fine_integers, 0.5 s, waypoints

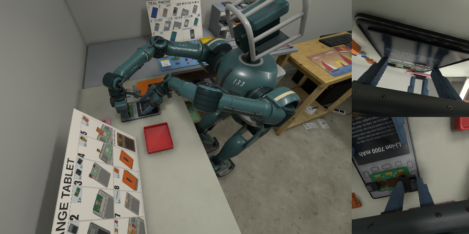R 594 -143 889, 0 0 -100, 17 99 -1, 26. L 500 -171 873, 76 -12 -64, 16 99 0, 86. Base. Camera 571 426 1516, -25 -56 -79, -91 42 -1
59353,-14343,88909,-2629,-31262,80,2569,50012,-17058,87320,1763,22543,-835,8640,0,0,0

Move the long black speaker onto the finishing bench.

58776,-23478,89462,-2629,-31226,59,0,49922,-17073,86241,1807,22786,-821,8640,-6,22,0
